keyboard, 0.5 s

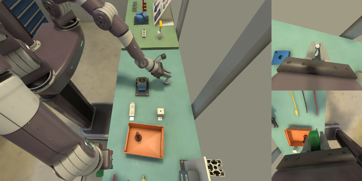R -142 508 25, 0 100 0, -100 0 -10, 24. L 174 661 526, 78 62 4, 5 1 -100, 16. Base. Camera 1602, -5 85 53, 100 6 0

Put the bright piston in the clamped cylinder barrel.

R> x24 L> r11 x16
